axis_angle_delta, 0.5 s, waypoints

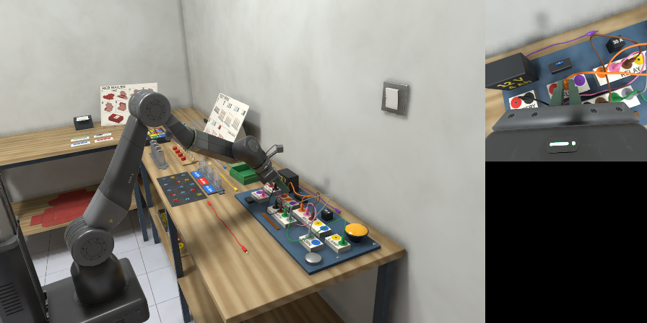R 744 -47 877, 57 -21 -79, -35 -94 0, 10. Base. Camera 52 -1012 1483, 44 81 -38, 87 -49 -6

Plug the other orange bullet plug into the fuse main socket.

position: 0.4 -0.2 -0.6; rotation: 0.13 0.96 0.23 0.6; gripper: 0.0
base: 0.0 0.0 0.0
